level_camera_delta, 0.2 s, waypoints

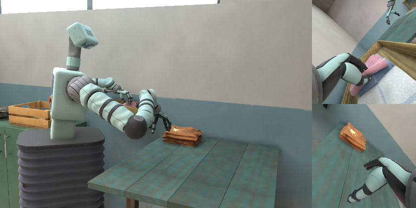R 33 370 1427, 0 100 0, 77 0 64, 81, tips 13 -10 103, 18 89 104, 4 88 105. L -186 325 1975, 36 92 -16, -84 39 37, 12, tips 13 -28 104, 18 -52 105, 4 -53 105. Base. Camera 1324, 0 16 99, 100 -3 0

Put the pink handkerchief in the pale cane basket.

R499501500t500500500i500500500m500500500 L497500501501500501509t500505501i500496501m500497500 B500500500
